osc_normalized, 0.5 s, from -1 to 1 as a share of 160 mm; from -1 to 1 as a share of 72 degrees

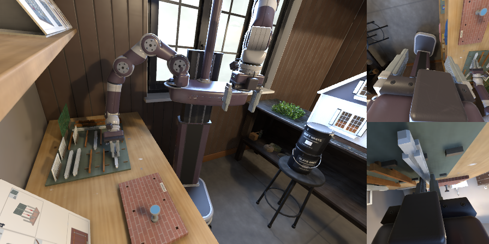R 229 -489 874, 69 18 -70, -27 96 -1, 13. L 414 0 1244, 0 0 -100, 0 -100 0, 94. Base. Camera 931 -300 1448, -87 17 -46, 14 98 11

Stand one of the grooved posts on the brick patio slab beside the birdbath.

[0.028, 0.018, 0.183, -0.008, 0.012, 0.013, 1.00, 0.000, 0.000, 0.000, 0.000, 0.000, 0.000, -1.00, 0.000, 0.000, 0.000]
